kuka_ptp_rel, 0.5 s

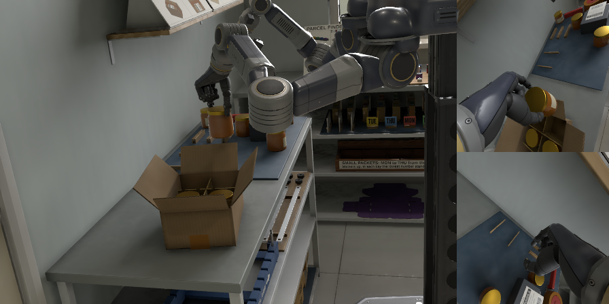R joints 64 72 -44 97 59 -100 14, 497 -382 312, 0 0 -100, 100 -5 0, 22, tips 15 21 124, 15 73 125, 6 44 74, -10 40 66, -22 39 59. L joints 25 85 -69 94 75 -76 17, 502 -5 277, 0 0 -100, -66 75 0, 38, tips 15 -12 125, 15 -84 126, 6 -45 63, -10 -42 56, -22 -41 51. Torso joints 549. Base. Camera 297 1455 668, 12 -94 -33, -99 -9 -11

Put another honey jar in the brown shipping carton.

R: PTP_REL {A1 -0.08, A2 0.25, A3 0.13, A4 -0.15, A5 0.14, A6 -0.12, A7 0.03}
R: GRIP(22.4)
L: PTP_REL {A1 13.76, A2 -2.27, A3 3.26, A4 -6.18, A5 6.39, A6 -0.60, A7 -17.60}
L: GRIP(22.2)
SET_torso({t1 -1.6})
